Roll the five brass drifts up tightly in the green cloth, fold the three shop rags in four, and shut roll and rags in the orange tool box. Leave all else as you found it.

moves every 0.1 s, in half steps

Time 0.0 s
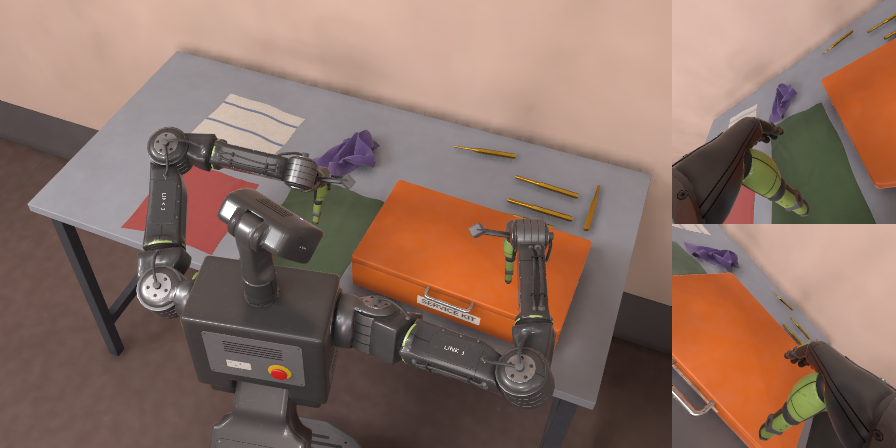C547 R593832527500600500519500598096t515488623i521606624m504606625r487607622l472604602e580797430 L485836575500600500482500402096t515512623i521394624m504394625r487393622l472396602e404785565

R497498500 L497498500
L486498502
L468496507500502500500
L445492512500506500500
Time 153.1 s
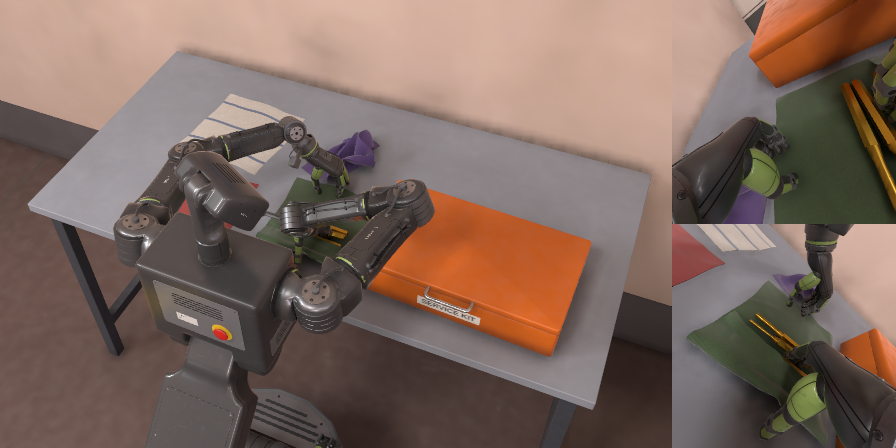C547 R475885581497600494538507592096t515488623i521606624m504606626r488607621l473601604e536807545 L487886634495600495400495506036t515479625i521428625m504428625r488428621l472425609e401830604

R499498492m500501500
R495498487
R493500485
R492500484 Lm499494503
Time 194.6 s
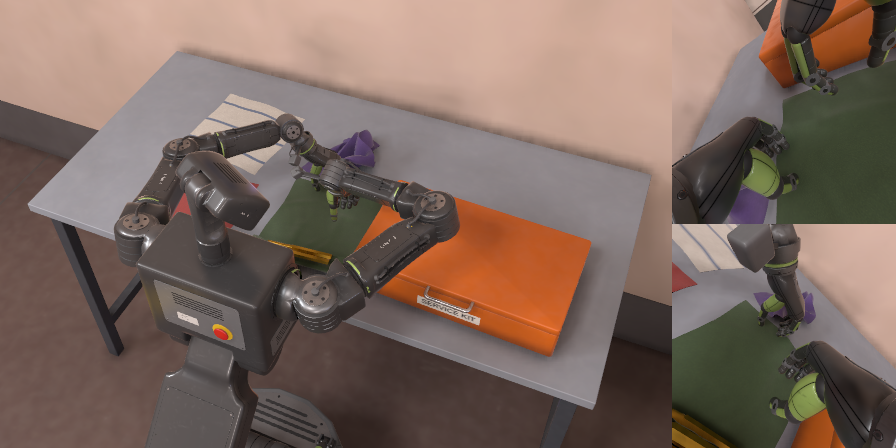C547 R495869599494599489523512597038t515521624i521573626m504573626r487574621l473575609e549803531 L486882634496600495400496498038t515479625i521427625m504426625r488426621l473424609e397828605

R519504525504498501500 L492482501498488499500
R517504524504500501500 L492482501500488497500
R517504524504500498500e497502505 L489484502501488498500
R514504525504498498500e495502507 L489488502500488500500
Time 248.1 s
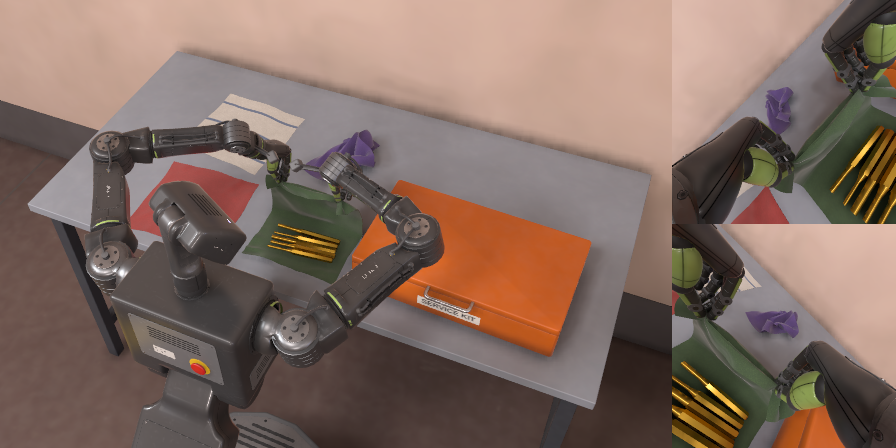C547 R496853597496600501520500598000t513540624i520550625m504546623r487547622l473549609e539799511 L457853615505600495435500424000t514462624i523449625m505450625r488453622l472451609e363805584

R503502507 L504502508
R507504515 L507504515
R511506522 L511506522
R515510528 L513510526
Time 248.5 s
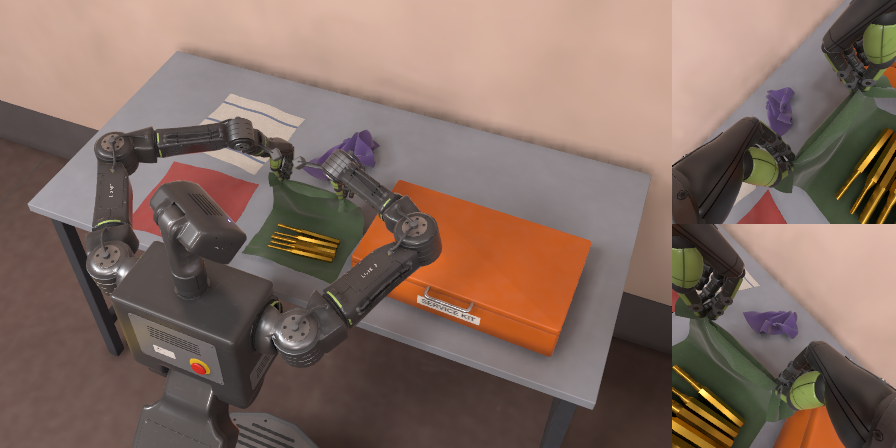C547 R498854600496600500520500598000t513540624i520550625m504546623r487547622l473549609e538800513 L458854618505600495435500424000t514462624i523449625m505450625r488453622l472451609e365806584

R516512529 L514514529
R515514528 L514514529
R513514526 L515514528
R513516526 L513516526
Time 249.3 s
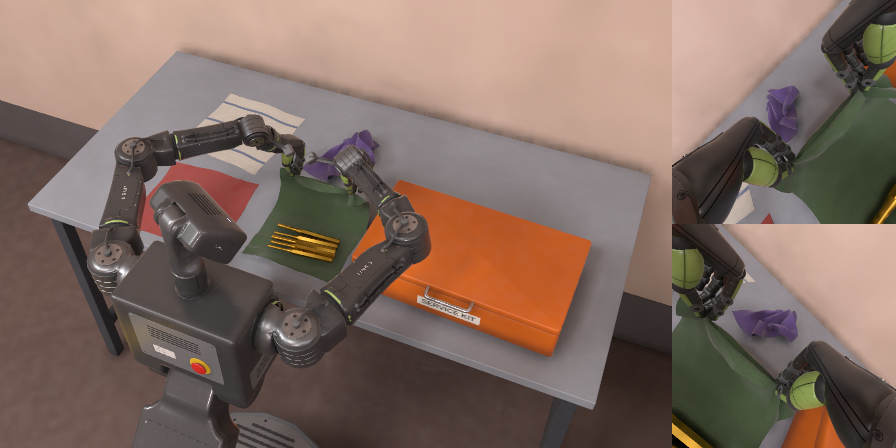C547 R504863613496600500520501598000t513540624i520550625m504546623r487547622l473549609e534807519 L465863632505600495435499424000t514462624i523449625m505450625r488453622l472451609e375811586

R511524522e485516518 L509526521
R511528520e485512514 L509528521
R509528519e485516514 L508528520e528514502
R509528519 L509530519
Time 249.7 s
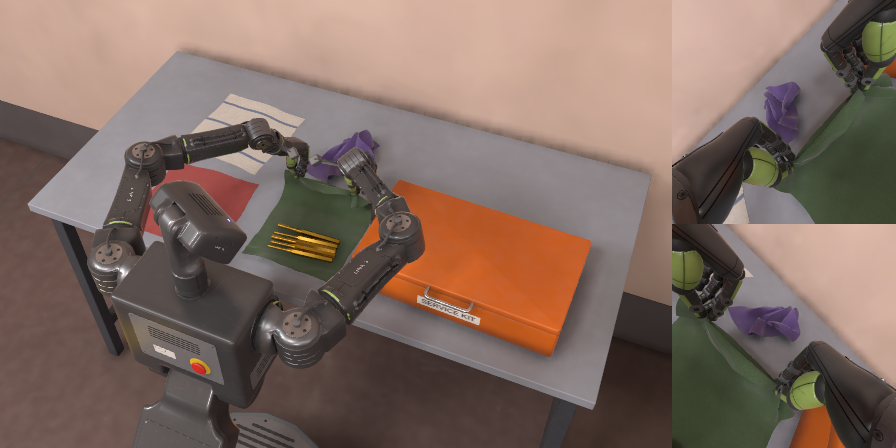C547 R507870618496600500520500598000t513540624i520550625m504546623r487547622l473549609e531810522 L467870637505600495435500424000t514462624i523449625m505450625r488453622l472451609e380815586

R507528517 L507526517
R507532515 L507530515
R507530515 L505530513
R506530512 L505530511
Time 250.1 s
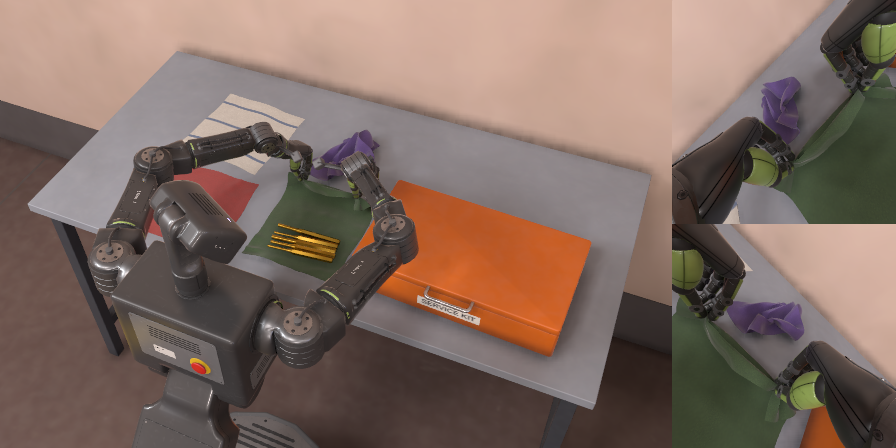C547 R508876622497600500520500598000t513540624i520550625m504546623r487547622l473549609e528815525 L469876640505600496435500424000t514462624i523449625m505450625r488453622l472451609e384819586

R504528508 L504528508
R503522507 L503522507
R502516504 L502518504
R500512503 L500512500
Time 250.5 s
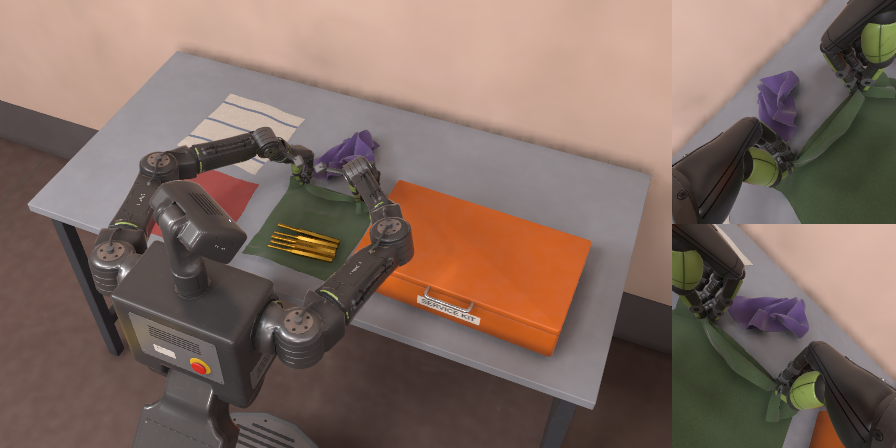C547 R509882624497600500520500598000t513540624i520550625m504546623r487547622l473549609e526818527 L469882642505600496435500424000t514462624i523449625m505450625r488453622l472451609e387822585

hold
L500500497
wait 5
L500496497
hold
hold
hold
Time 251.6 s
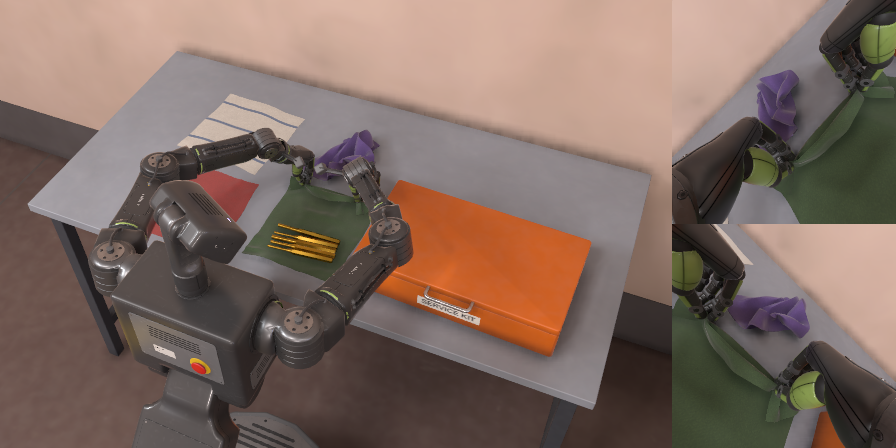C547 R509882624497600501520500598000t513540624i520550625m504546623r487547622l473549609e525819527 L470882642505600496435500424000t514462624i523449625m505450625r488453622l472451609e387823585

R502498501t504522490i500488495m500500499r500503500l499502500 L500496500t503478491i497510496m500504498r500497500l499498501
R504496508t503506496i501501499m500509501r500508500l497509501 L500496503t502496497i498495500m499491500r499490501l497487502
R505494511t502488500i501516500m499521503r499524502l498519501 L503496507t501517500i499477501m499477501r498473501l499474501
R506492512t502480501i499521500m499525503r499523500l500521500 L504494508t501525500i499477500m500474500r500473500l501474500
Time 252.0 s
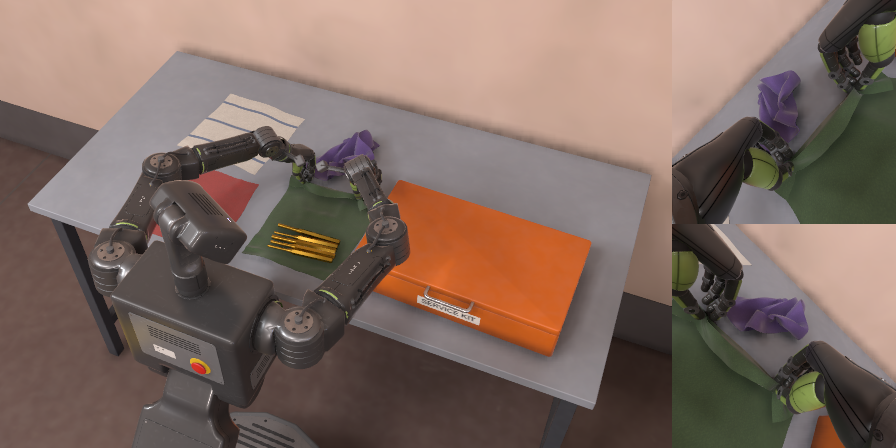C547 R510882626497600500520500598007t515536623i521558625m504560625r487562623l470562610e524820528 L470882644505600496435500424016t515467624i521436626m504435626r486436623l470433611e389823585

R504492508t502477502i499521499m500517501r500517500 L504490505t500526501i500480499
R500490503t500488501i500511500r501507498l502508499 L500488503t500513500i500489499m500490499r501490499l502491498
R500488500t500497500i500503500r501502499l501504499 L500488500t500504500m500496500l501495499
R500486500 L501488498i500498500
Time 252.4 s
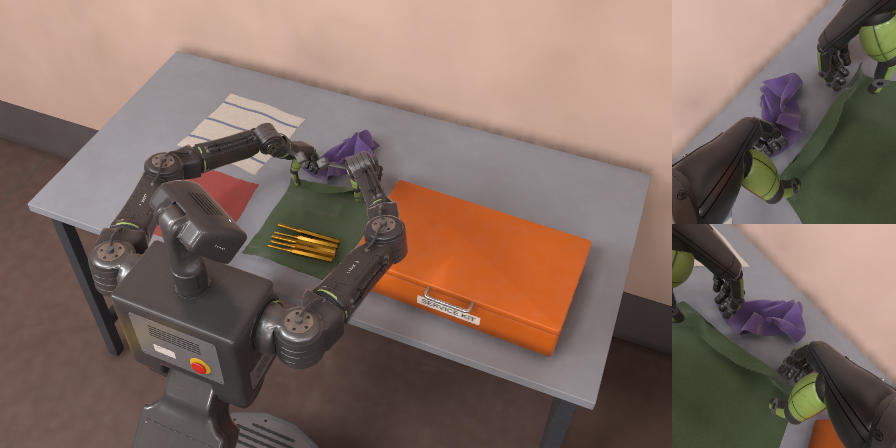C547 R511880627497600500520500598037t515520624i521573625m504572626r487573621l473574609e523819529 L471880645505600496435500424050t515486624i521421625m504421625r487421622l472419609e390823585

R500484500l500501500 L501486498
R501482498 L498484499
R501482498 L498482499
R500480497 L498480499
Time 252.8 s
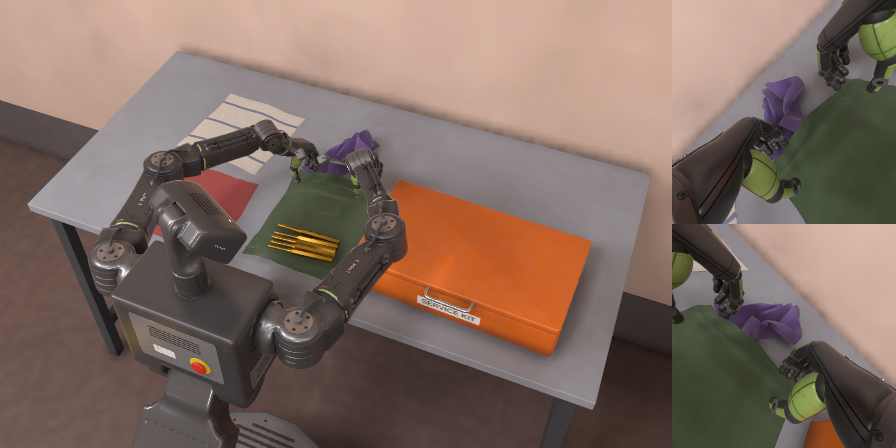C547 R511877628497600501520500598036t515521624i521573625m504572626r488573621l473575609e523818529 L471877645505600496435500424050t515486624i521421625m504420625r487421622l472418609e390822585

R500478497 L500480497
R500476497 L500480497
R498476499 L500478497
R498476499e496486502 L500476497e504496501
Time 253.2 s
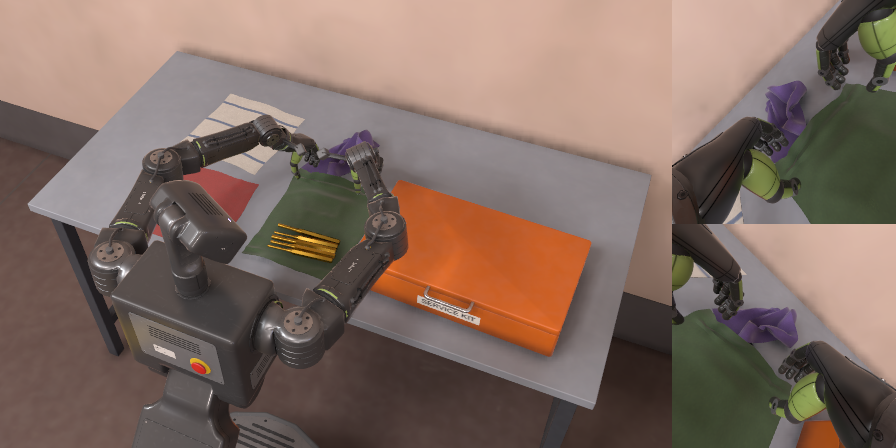C547 R511873628497600501520500598036t515521624i521573625m504572626r488573621l473575609e523816529 L471873645505600496435500424050t515486624i521421625m504420625r487421622l472418609e390820585

R500476497 L500478497e503486500
R500476497 L500480497
R500482497 L498482499
R500484497 L500486497
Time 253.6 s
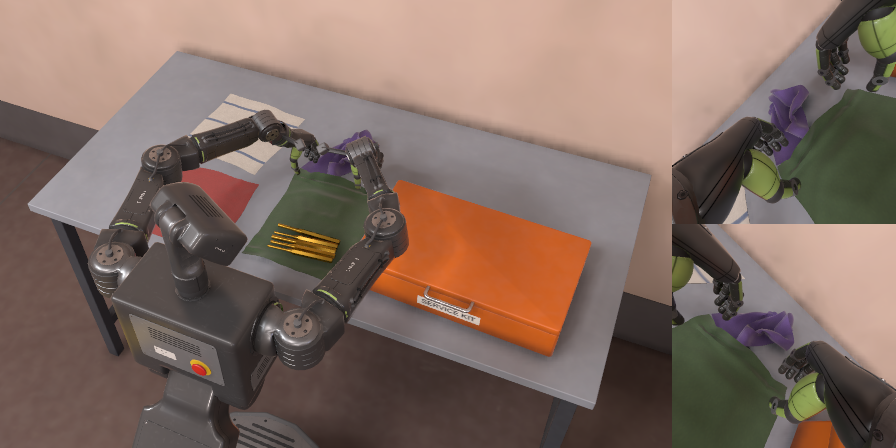C547 R511869628497600501520500598036t515521624i521573625m504572626r488573621l473575609e523814529 L471870645505600496435500424050t515486624i521421625m504420625r487421622l472418609e390817585

hold
hold
hold
R495488489 L493498483499496502500t500511500i500488500m500488500r500488500l501492499
R493476478 L485498462499494502500t500523500i500477500m500477500r501477500l500483496
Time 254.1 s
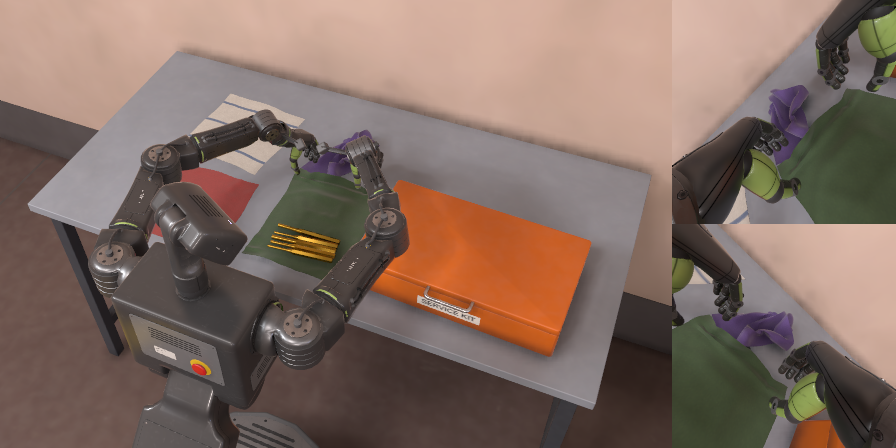C547 R511868627497600500520500598036t515521624i521573625m504572626r488573621l473575609e523813528 L470870644505600495436499423054t515488624i521418626m504418625r487418622l472416609e388816585

R490462466 L478496445499492502500t500524499m500476500r501479500l500481494
R489456456 L472496432496490502500t500516498l500488495
R490456451 L473498427495488504500i500495498r500493499l500493496
R491458450 L476498429495488504500e467480499
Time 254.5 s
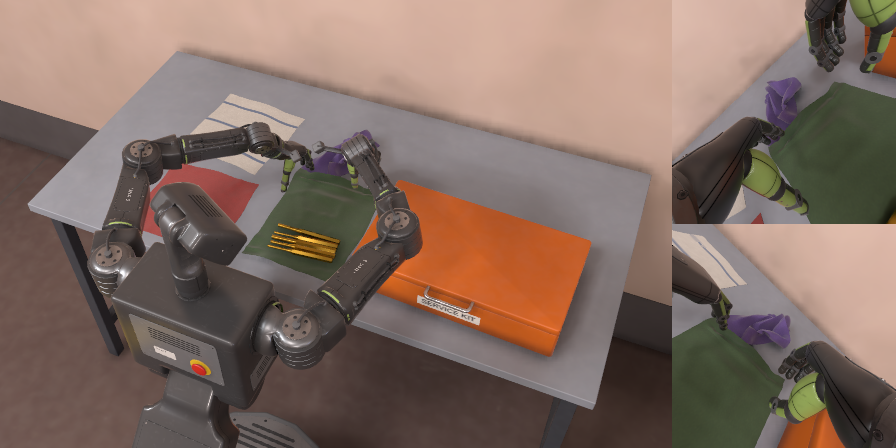C547 R509859619497600501520500598036t515521624i521573625m504572626r488573621l473575609e530807522 L465869631504600494442497419096t515512623i521397625m504395626r488397622l472398603e378813586

R492464448 L481500433495490504500i500497499m500499500
R495470445 L482500436495490504500
R499476443e529478462 L484500440493490503500r500499500
R501480440 L486500444493490503500
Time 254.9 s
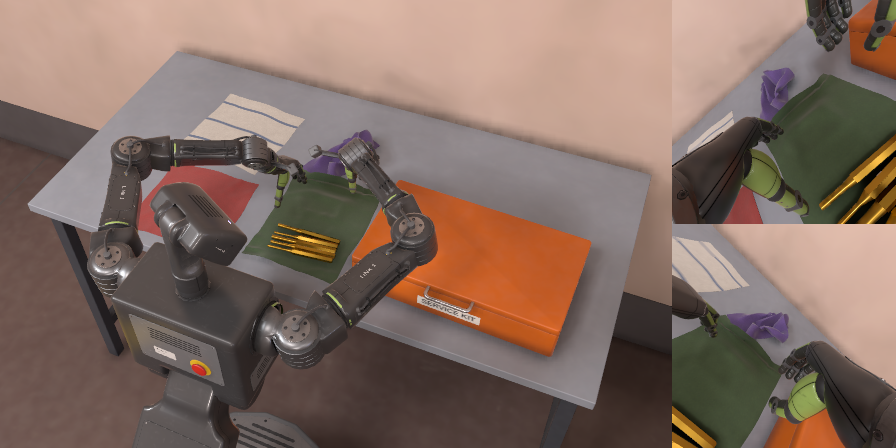C547 R507853608497600501520500598036t515521624i521573625m504572626r488573621l473575609e537802514 L461870617503600491449493414096t515512623i521394624m504394626r488394622l473398603e372810585

R508480437 L490500444495490504500
R516482433 L495502445495490504500
R521484429 L498504447493490503500e507494500
R523486426 L498506447493492503500e510492500
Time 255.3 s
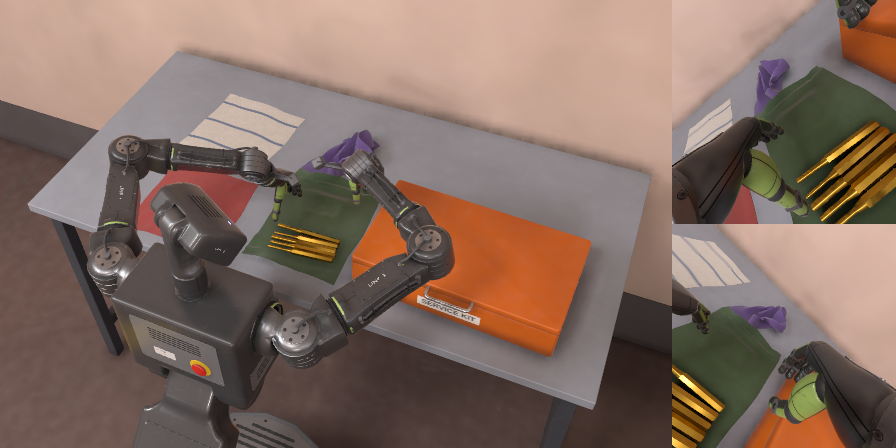C547 R510850593496600501520500598036t515521624i521573625m504572626r488573621l473575609e545800502 L460871605502599487456489411096t515512623i521394624m504394626r488393622l473398603e372809585

R523486426 L497506452495492504500
R521490425 L496506453495490504500
R519488425 L496506458493490503500
R516492425e522500435 L492508460493492503500
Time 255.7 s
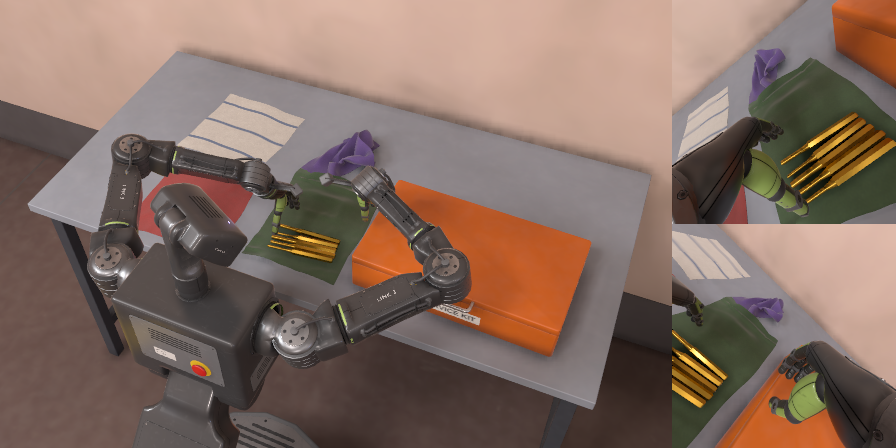C547 R515847577496600501520499598036t515521624i521573625m504572626r488573621l473575609e552801488 L459872595501599483462484409096t515512623i521394624m504394626r488393622l473398603e374808585

R509492428 L489508463
R505492427 L487510466
R502494428 L487512469
R499494428 L488514472
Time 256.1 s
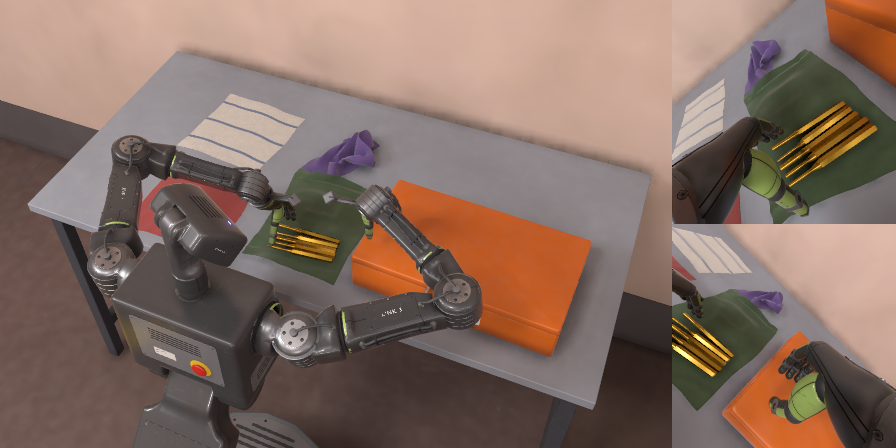C547 R517846562496600501520499598036t515521624i521573625m504572626r488573621l473575609e556802473 L457875588500598481464483408096t515512623i521394624m504394626r488393622l473398603e373809585

R496496436 L488512475
R496496446 L491510479
R497496459 L493508485
R496496470 L494506491
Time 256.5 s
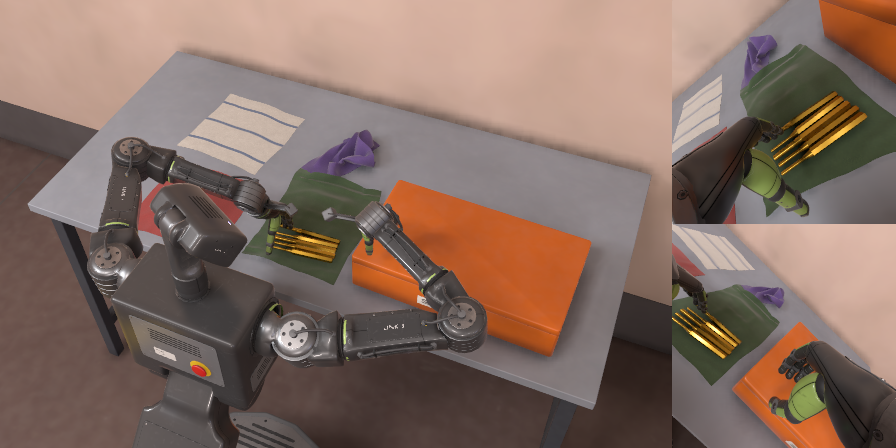C547 R517846550496600501520500598036t515521624i521573625m504572626r488573621l473575609e557805463 L456878583500598481464483408096t515512623i521394624m504394626r488393622l473398603e373811585

R496498485
hold
L498498499
hold
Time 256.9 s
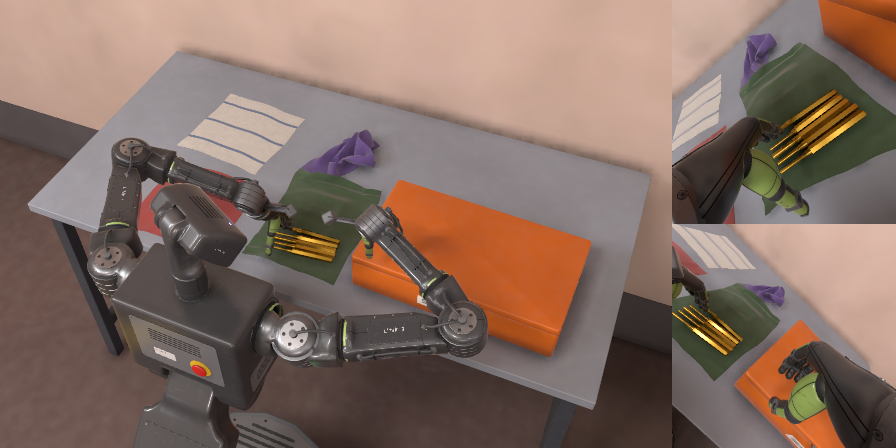C547 R516846548496600501520500598036t515521624i521573625m504572626r488573621l473575609e557805461 L456878583500598481464482408096t515512623i521394624m504394626r488393622l473398603e373811585

hold
hold
hold
L497498500
R496498499
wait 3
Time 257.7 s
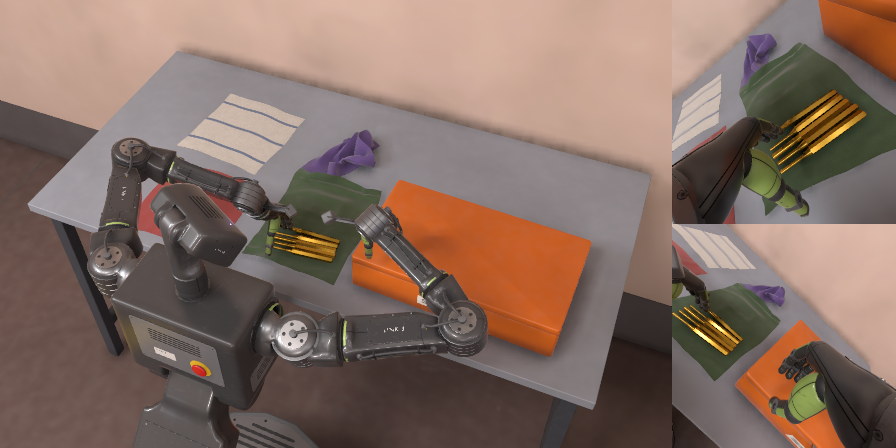C547 R516846548496600501520500598036t515521624i521573625m504572626r488573621l473575609e557805461 L456878583500598481464482408096t515512623i521394624m504394626r488393622l473398603e372811585

L496502499
L494506501
L496512502e503498500
L498514503e503500500
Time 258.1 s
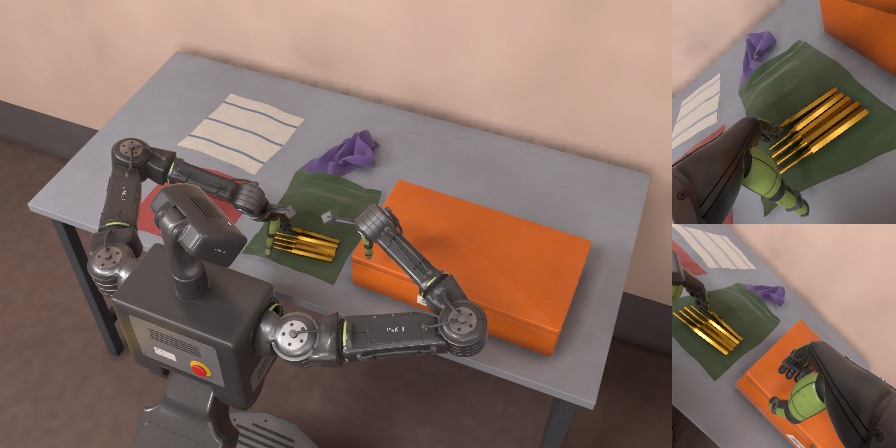C547 R516846548496600501520500598036t515521624i521573625m504572626r488573621l473575609e557805461 L455880583500598481464482408096t515512623i521394624m504394626r488393622l473398603e372811585

Re498490499 L500512503
L500508503
R497496500501500498500 L502506501
L501506498
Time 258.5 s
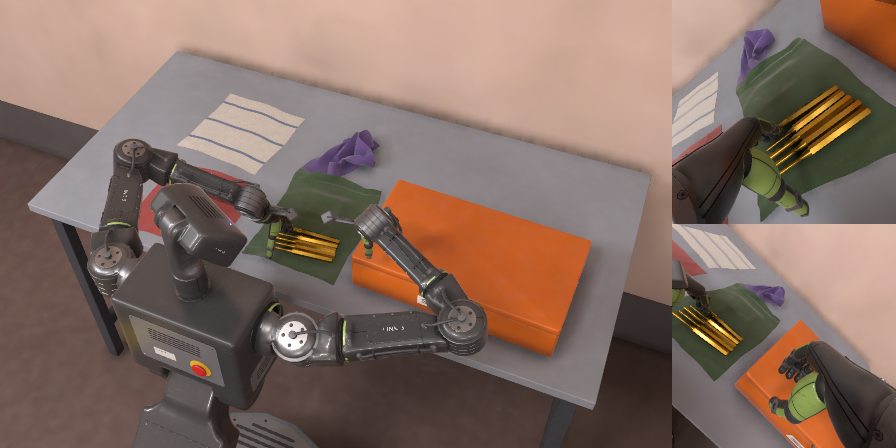C547 R516846548496600501520500598036t515521624i521573625m504572626r488573621l473575609e557804461 L456883584500598481464482408096t515512623i521394624m504394626r488393622l473398603e373812586

hold
hold
hold
hold
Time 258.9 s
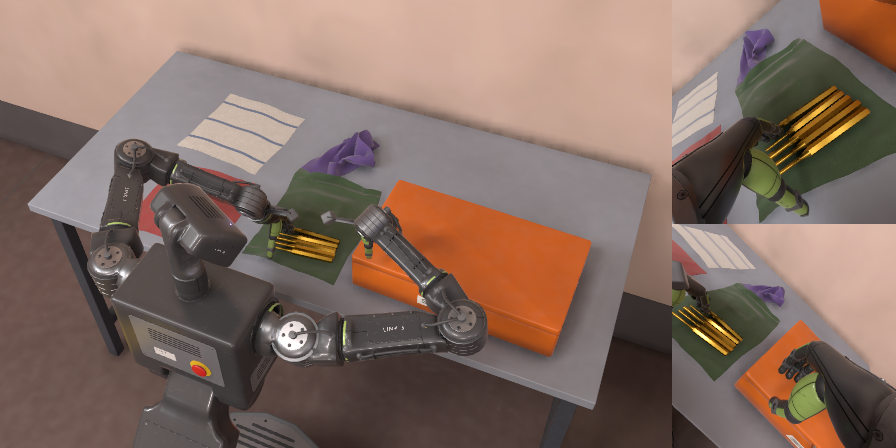C547 R516846548497600501520500598036t515521624i521573625m504572626r488573621l473575609e557804461 L456883584500598481464482408096t515512623i521394624m504394626r488393622l473398603e374812586

L503498500
L509498501
L517500500
L523498502
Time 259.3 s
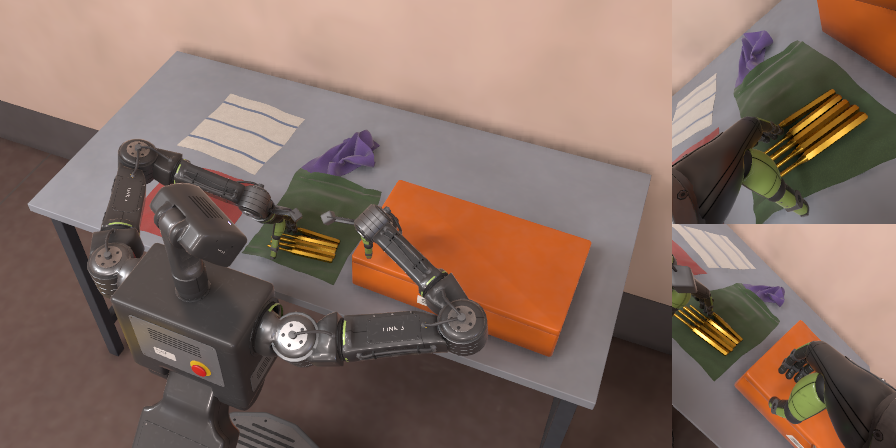C547 R516846548497600501520500598036t515521624i521573625m504572626r488573621l473575609e557804461 L458883584500598481464482408096t515512623i521394624m504394626r488393622l473398603e376813586

L526498501
L526498501
L526498498
L525498496
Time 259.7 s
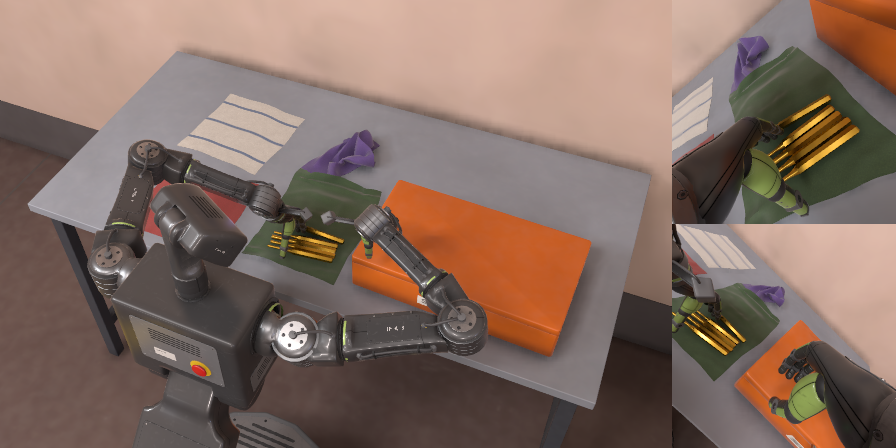C547 R516846548497600501520500598036t515521624i521573625m504572626r488573621l473575609e557804461 L465883585500598481464482408096t515512623i521395624m504394626r488393622l473398603e382813586

L525498496
L525498496
L527498497
L527498497
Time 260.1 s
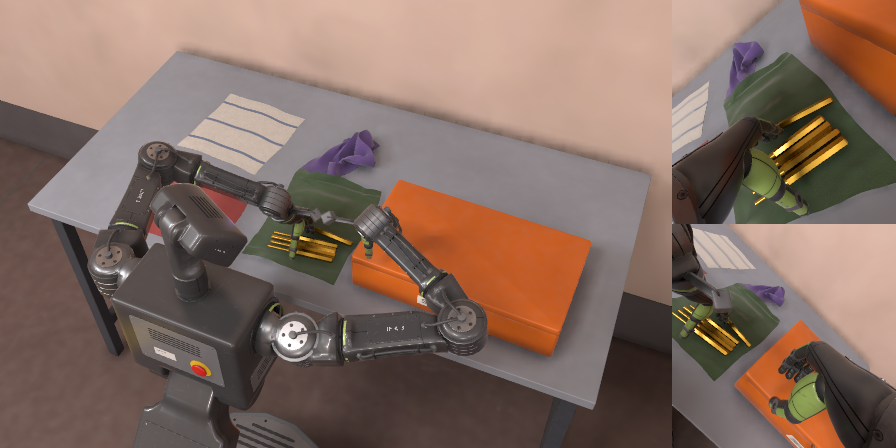C547 R516846548497600501520500598036t515521624i521573625m504572626r488573621l473575609e557804461 L471883584500598481464482408096t515512623i521395624m504394626r488393622l473398603e388814585

L524498500i500499500
L523498502
L523498506
L522498511
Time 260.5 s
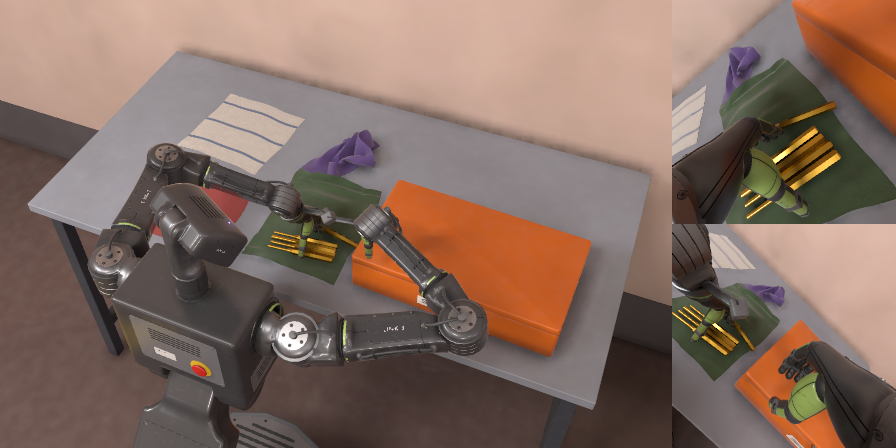C547 R516846548497600501520500598036t515521624i521573625m504572626r488573621l473575609e557804461 L477883585500598481464482408096t515512623i521395624m504394626r488393622l473398603e393815584

L518498515
L513498519
L509498521
L507498522
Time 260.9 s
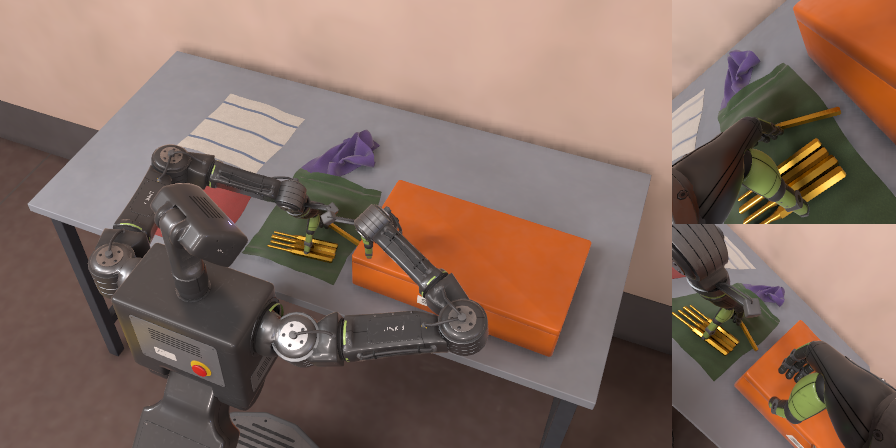C547 R516846548497600501520500598036t515521624i521573625m504572626r488573621l473575609e557804461 L480883589500598481464482408096t515512623i521395624m504394626r488393622l473398603e395816584

L507498522e511498498
Re500504500 L508498523i500499500e512496501
L508498523
L508498523
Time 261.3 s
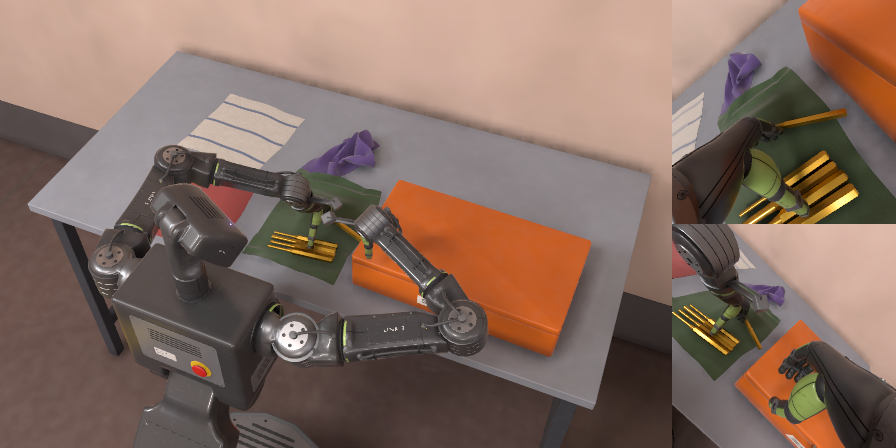C547 R516846548496600501520500598036t515521624i521573625m504572626r488573621l473575609e557805461 L482883594500598481464482408096t515512623i521394624m504395626r488393622l473398603e397816583

L509496526
L509500526
L509498526
L510496524
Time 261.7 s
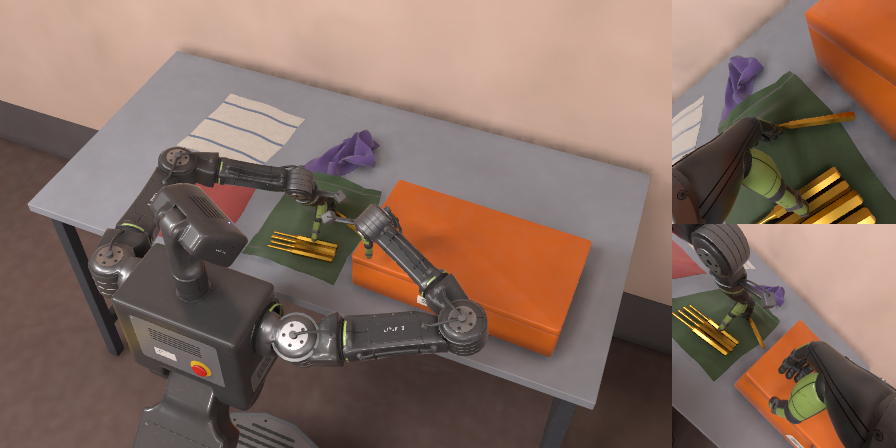C547 R516846548497600501520500598036t515521624i521573625m504572626r488573621l473575609e557804461 L485883600500598481464482408096t515512623i521394624m504394626r488393622l473398603e399817583

L508498523
L506498519
L504498515
L503498510
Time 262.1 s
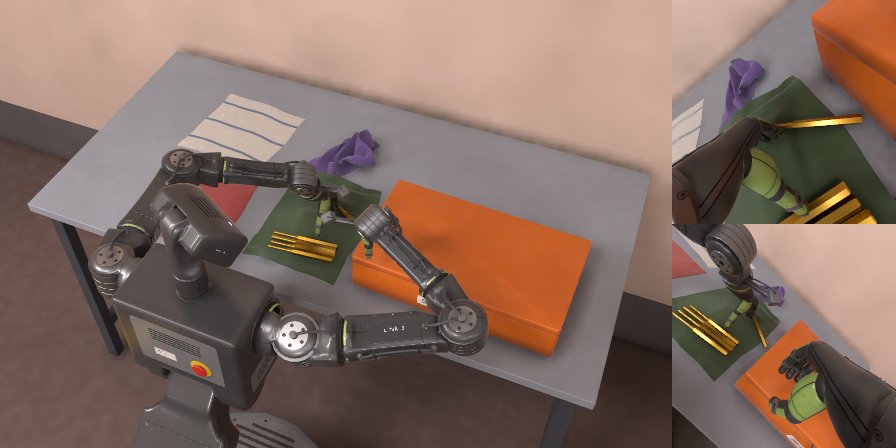C547 R516846548497600501520500598036t515521624i521573625m504572626r488573621l473575609e557804461 L486883604500598481464482408096t515512623i521394624m504394626r488393622l473398603e401818582

hold
hold
hold
L492486494
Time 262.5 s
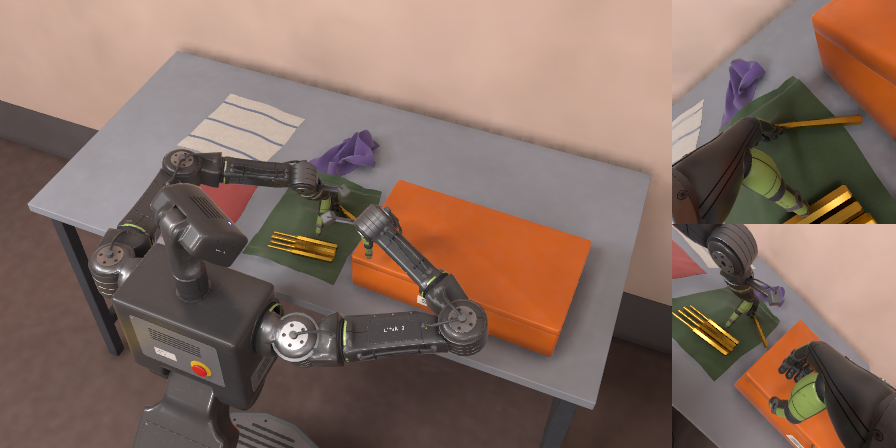C547 R516846548497600501520500598036t515521624i521573625m504572626r488573621l473575609e557804461 L486883604500598481464482408096t515512623i521394624m504394626r488393622l473398603e402818582

L485474487
L474472477e474476506
L465476470e465476507
L455482466e460480508
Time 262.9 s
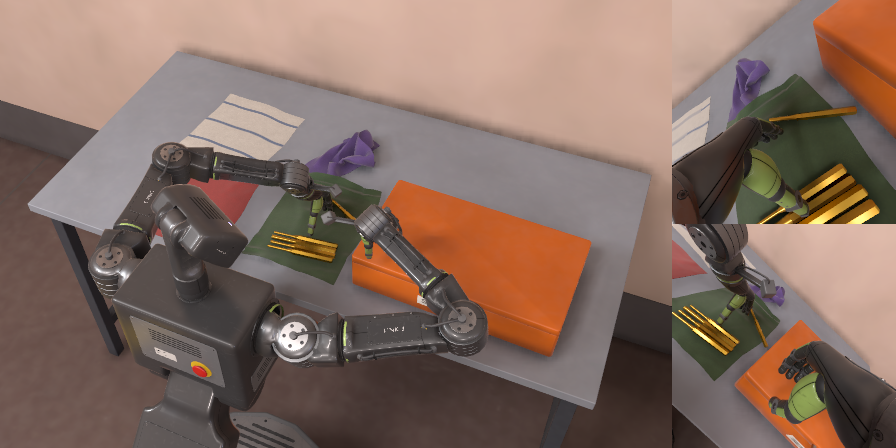C547 R516846548496600501520500598036t515521624i521573625m504572626r488573621l473575609e557805461 L481878599500598482464483408096t515512623i521394624m504394626r488393622l473398603e396813584

R498496499 L448484466
L443490467
L441492466
L442494464
